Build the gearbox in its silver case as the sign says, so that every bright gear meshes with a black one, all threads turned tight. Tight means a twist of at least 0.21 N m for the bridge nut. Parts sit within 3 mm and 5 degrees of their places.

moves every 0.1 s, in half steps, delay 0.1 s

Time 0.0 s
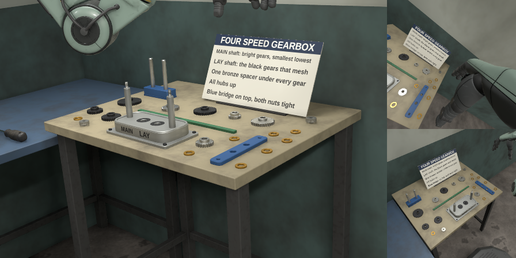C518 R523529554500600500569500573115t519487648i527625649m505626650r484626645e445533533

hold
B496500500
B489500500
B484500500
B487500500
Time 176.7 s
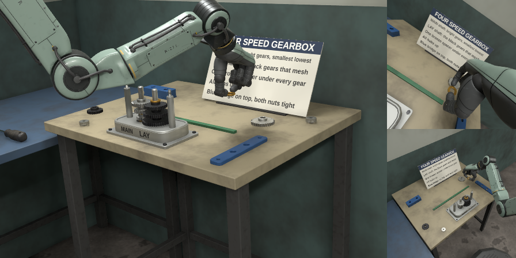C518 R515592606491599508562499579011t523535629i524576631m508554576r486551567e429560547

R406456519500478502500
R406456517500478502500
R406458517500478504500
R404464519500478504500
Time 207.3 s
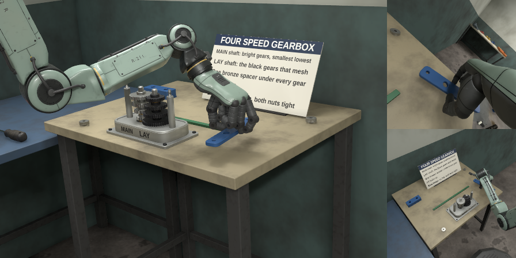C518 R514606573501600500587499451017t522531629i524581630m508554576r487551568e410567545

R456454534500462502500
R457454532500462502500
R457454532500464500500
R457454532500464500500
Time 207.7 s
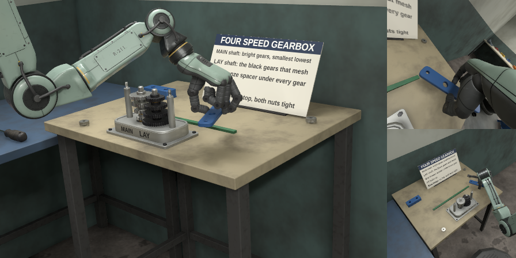C518 R506597580501600499597499474017t522531629i524581630m508554576r487551568e404568543

R455454532500462502500
R457454532502462502500
R457456532502464502500
R456456534500464500500
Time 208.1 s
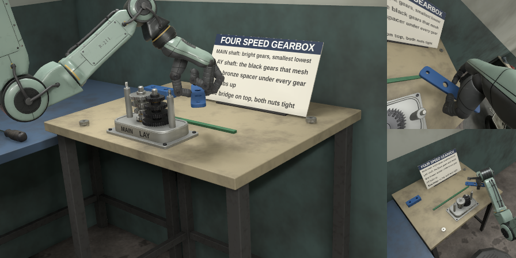C518 R495586588501600500600499506017t522531629i524581630m508554576r487551568e400569541

R454456534500464500500
R452460535502464502500
R450468537502464502500
R448478541500462502500
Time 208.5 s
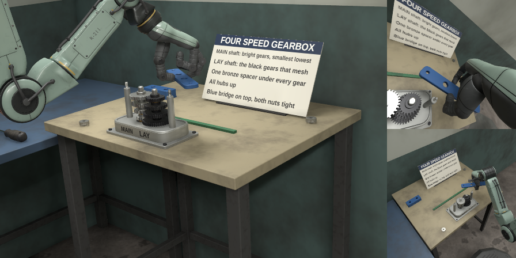C518 R485578595502600500595498530017t522531629i524581630m508554576r487551568e399569541

R445490543500462502500
R443498543500464500500
R442506542502464500500
R446512539502464502500
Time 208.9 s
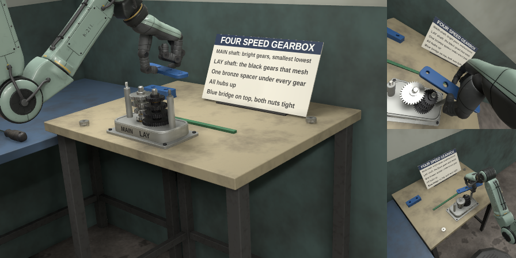C518 R473575604502600500583498556017t522531629i524581630m508554576r487551568e396570540

R450516537500468502500
R463522528500478502500
R483530512502490502500
R496524504
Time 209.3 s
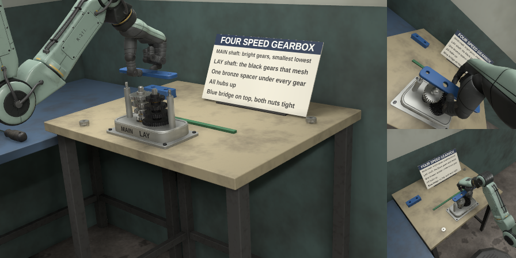C518 R463579612502600500568499574017t522531629i524581630m508554576r487551568e393570538

R500512498
hold
Rt502516494r500500499
hold
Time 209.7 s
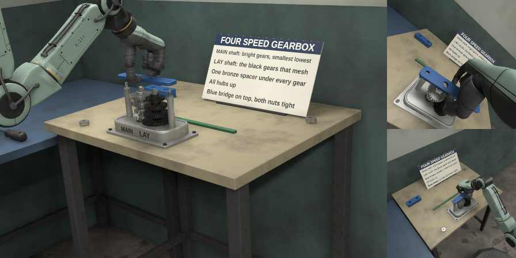C518 R462582612501600501567499574017t522531629i524581630m508554576r487551568e391570536

hold
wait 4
R500500500
R502504500
R502510500
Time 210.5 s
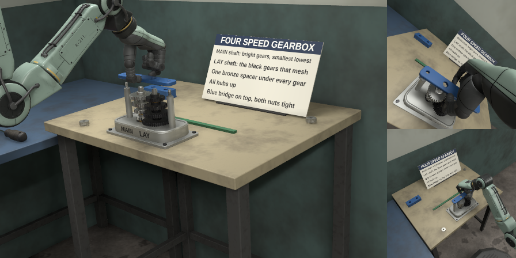C518 R462582612501600501567499574017t522531629i524581630m508554576r487551567e391570536

R500510500498502500500
R500510500
R500510500500500498500
R500510500
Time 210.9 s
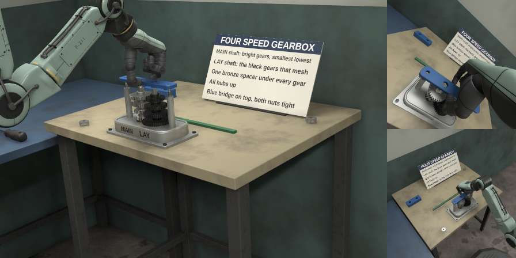C518 R462585612501600500568499574017t522531629i524581630m508554576r487551567e390570536

R498510500
R498510500
R500512500
R500510500
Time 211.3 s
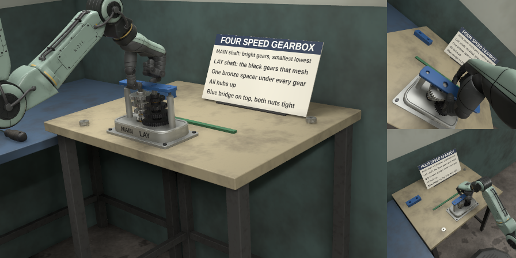C518 R462587612502600500567499574017t522531629i524581630m508554576r487551567e389570535

R500510500
R500508500
R500504500
hold
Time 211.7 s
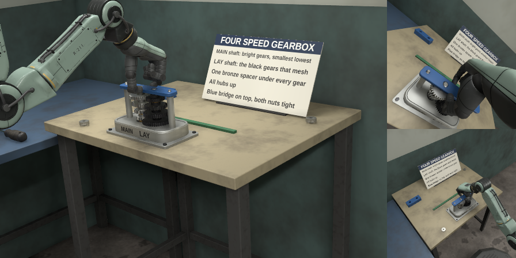C518 R462590612502600500567499574017t523531629i524581630m508554576r487551567e388570534

R500500500
hold
Rt502513496i502488495
Rt501505498i501495498
R500502500t500499500i499500500
Ri500501500
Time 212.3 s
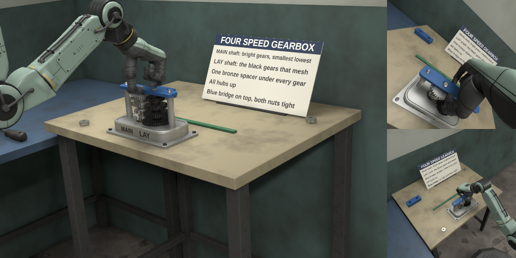C518 R462590612502600500567499574017t523531629i524581630m508554576r487551567e388570534

Rt500499500i500501500
Rt500499500
Rt500497500i500502500
Rt500497500i500502500
hold
Rm500499505r500498505
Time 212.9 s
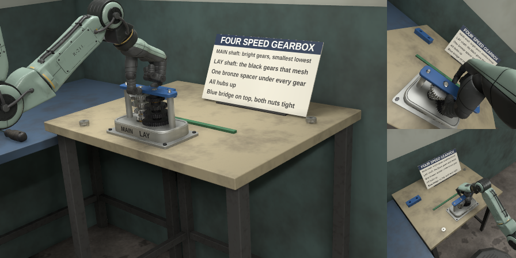C518 R462590612502600500567499574023t523527629i523584631m508554576r487551567e388570534

Rt500501500i499501500m500498509r500497507
Rm500498509r500497508
R500496500m500500507r500499507
R500480500m500501504r500500505
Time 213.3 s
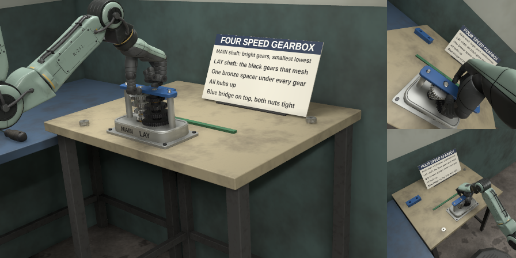C518 R462590612502600500567499574022t523527629i523585631m508552584r487548574e388570534

R502462500m500501503
R520446500
R540440500r500500501
R548450501
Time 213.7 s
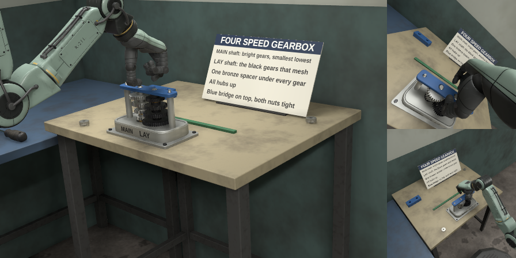C518 R464582612502600500567498574022t523527629i522585631m508553589r487548579e392570537

R542472502
R524488500
hold
hold
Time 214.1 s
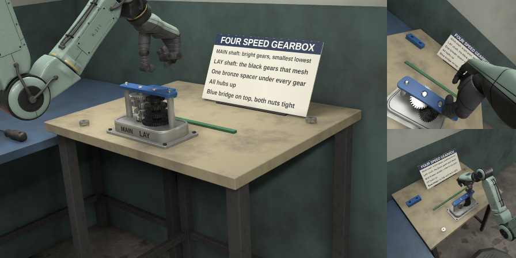C518 R473575612502600500567499574022t523528629i522585631m508553589r487548580e401569543

hold
hold
B508500500
B521500500
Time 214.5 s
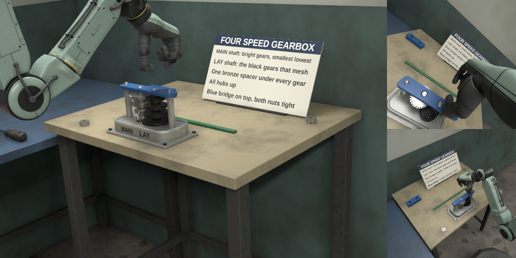C518 R472575612502600500567499574022t523528629i522585631m508553589r487548580e400569543

B533500500
B539500500
B538500500
B528500500
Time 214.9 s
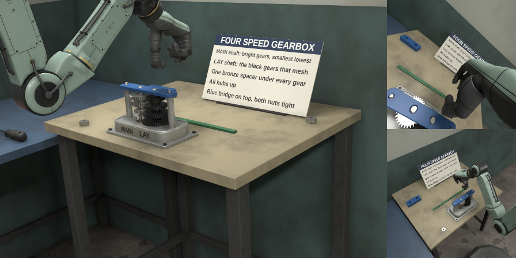C518 R481575621502600500567498574022t523528629i522585631m508553589r487548580e409569552

B512500500
hold
R495494493
hold
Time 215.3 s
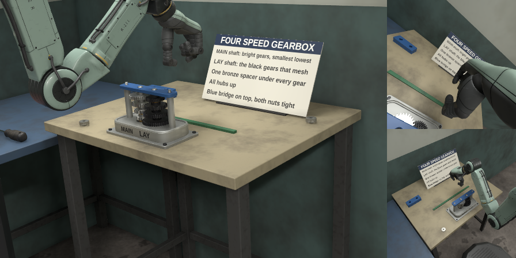C518 R486575627502600500567499574022t523528629i522585631m508553589r487548580e414569558

hold
hold
hold
hold
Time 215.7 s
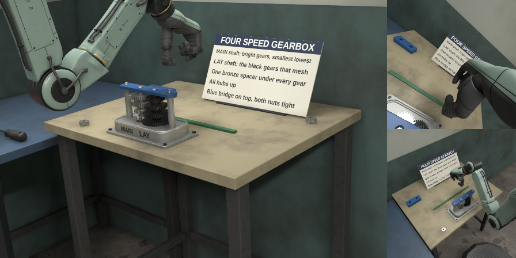C518 R486575627502600500567499574022t523528629i522585631m508553589r487548580e414569558

hold
hold
R518506498500502500500
R537512494500504500500
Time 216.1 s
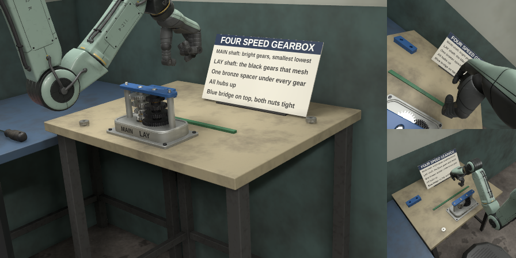C518 R487575626502600500568499574022t523528629i522585631m508553589r487548580e415569558

R561520490500508500500
R582528488500510500500
R596532487500512500500
R600532486500512500500
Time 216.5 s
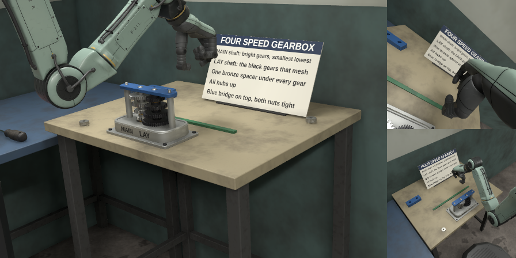C518 R499579624501600500571499570022t523528629i522585631m508553589r487548580e419568560

R600532484500512500500
R600534484500512498500
R600534484500512498500
R600534486500512498500
